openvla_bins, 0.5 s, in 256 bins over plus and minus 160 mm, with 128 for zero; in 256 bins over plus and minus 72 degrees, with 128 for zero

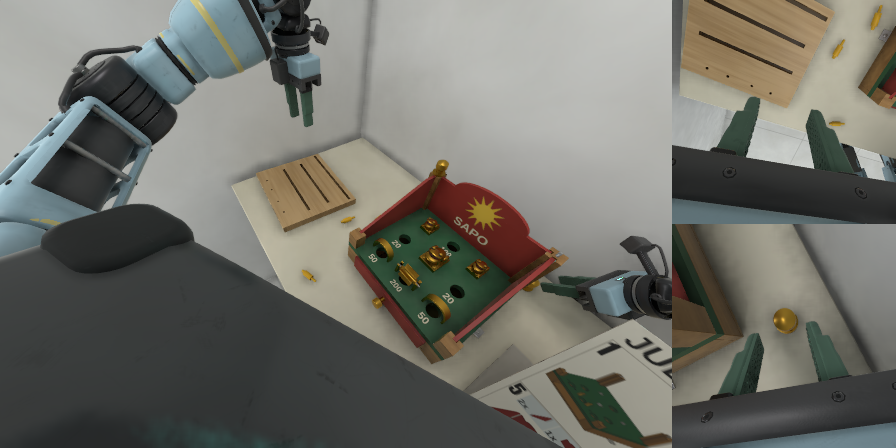R 498 135 503, -16 13 98, 95 -24 19, 43. L -81 -250 517, 0 62 78, 63 61 -48, 47. Base. Camera 554, 0 -62 -78

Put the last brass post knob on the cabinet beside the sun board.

127 131 137 128 128 128 100 128 128 128 128 128 128 109 128 128 128
